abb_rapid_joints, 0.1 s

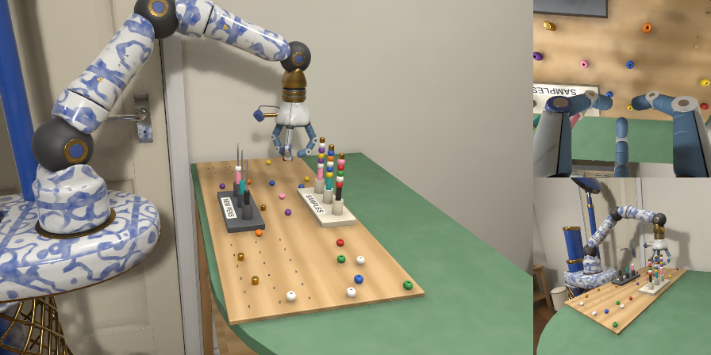R joints -37 39 -37 81 23 68 -66, 571 116 88, -1 -1 -100, 45 89 -2, 30, tips 0 -23 133, 19 12 133, -20 11 133. Torso joints 488. Base. Camera 275 -876 446, 21 90 -37, 97 -22 1
MoveAbsJ [-36.7,39.0,-37.1,81.3,23.4,68.3,-66.4], vmax, fine, tool0;
g_MoveTo 29.8;
Set_thumb [0.0,-23.1,132.8];
Set_index [19.5,11.5,133.0];
Set_middle [-20.0,11.1,132.6];
Set_torso [487.9];
Set_base [0.0,0.0,0.0];

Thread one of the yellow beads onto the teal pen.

MoveAbsJ [-33.4,46.7,-34.5,73.0,26.0,68.1,-66.3], vmax, fine, tool0;
g_MoveTo 29.6;
Set_thumb [0.0,-23.3,132.8];
Set_index [19.5,11.6,132.9];
Set_middle [-19.9,10.9,132.5];
Set_base [0.0,-0.1,0.0];
